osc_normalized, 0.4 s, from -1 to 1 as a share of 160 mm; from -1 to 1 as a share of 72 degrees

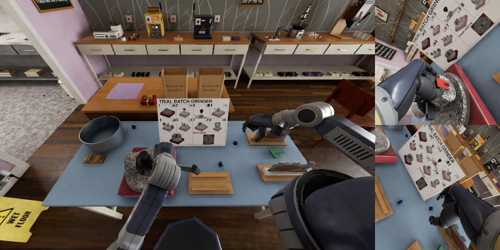R 398 -378 237, 0 0 -100, 94 35 0, 32, tips 15 15 124, 15 79 125, 6 43 75, -10 40 66, -21 39 60. L 403 18 171, 22 22 -95, -96 22 -17, 16, tips 15 -26 124, 15 -68 125, 7 -45 63, -10 -42 56, -22 -41 51. Base. Camera 110 -19 687, 67 -14 -73, -21 -98 0

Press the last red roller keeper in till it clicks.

[0.000, 0.000, 0.000, 0.000, 0.000, 0.000, 0.33, 0.000, 0.000, 0.000, 0.000, 0.000, 0.000, 0.000, 0.000, 0.000, 0.000, 0.000, 0.000, 0.000, 0.000, 0.000, 0.002, 0.000, -0.036, 0.000, 0.000, 0.000, 1.00, 0.000, 0.000, 0.000, 0.000, 0.000, 0.000, 0.000, 0.000, 0.000, 0.000, 0.000, 0.000, 0.000, 0.000, 0.000, 0.000, 0.000, 0.000]
